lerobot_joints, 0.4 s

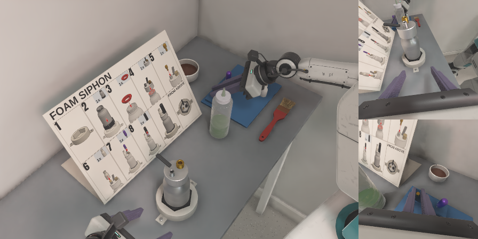R joints 73 55 -86 81 -81 30 -22, 664 -252 39, 61 47 -64, 61 -79 0, 17. L joints 17 63 -19 119 -81 68 -45, 403 178 64, 16 -71 -69, -98 -22 0, 86. Torso joints 376. Base. Camera 77 333 909, 51 -37 -78, -60 -80 -1
{"right_j1.pos": 73.1, "right_j2.pos": 55.4, "right_j3.pos": -86.0, "right_j4.pos": 81.3, "right_j5.pos": -81.2, "right_j6.pos": 30.2, "right_j7.pos": -22.0, "right_grip.pos": 13, "left_j1.pos": 17.1, "left_j2.pos": 63.3, "left_j3.pos": -19.0, "left_j4.pos": 119.3, "left_j5.pos": -80.9, "left_j6.pos": 67.8, "left_j7.pos": -45.0, "left_grip.pos": 67, "t1.pos": 375.9, "forward.pos": 0.0, "left.pos": 0.0, "turn_left.pos": 0.0}

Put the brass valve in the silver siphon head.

{"right_j1.pos": 74.0, "right_j2.pos": 55.8, "right_j3.pos": -85.9, "right_j4.pos": 82.0, "right_j5.pos": -81.5, "right_j6.pos": 31.0, "right_j7.pos": -21.1, "right_grip.pos": 0, "left_j1.pos": 17.0, "left_j2.pos": 63.4, "left_j3.pos": -18.9, "left_j4.pos": 119.3, "left_j5.pos": -80.8, "left_j6.pos": 67.7, "left_j7.pos": -45.0, "left_grip.pos": 67, "t1.pos": 376.0, "forward.pos": 0.0, "left.pos": 0.0, "turn_left.pos": 0.0}
